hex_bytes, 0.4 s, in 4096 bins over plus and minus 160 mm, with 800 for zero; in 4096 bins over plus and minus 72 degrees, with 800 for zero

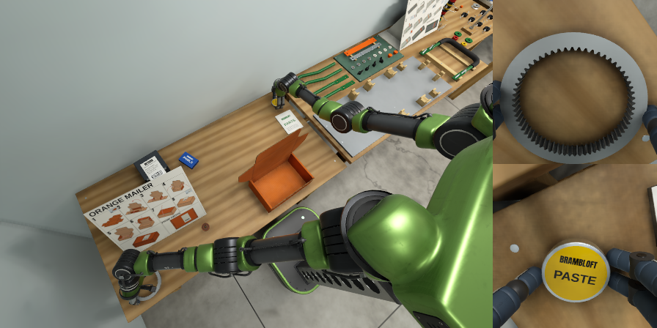R 226 1048 869, 0 100 0, 28 0 -96, 55, tips 0 -36 145, 12 35 147, -12 36 147. L -362 1049 -69, 0 100 0, -23 0 -97, 119, tips 0 68 147, 12 -68 147, -12 -68 147. Base. Camera 1885, 4 91 41, 100 -5 0

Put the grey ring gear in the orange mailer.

800800800800800800B9D80095E7808006F87B58007047B38008008008008008003458006D17FD80090280E8008F880F800800800
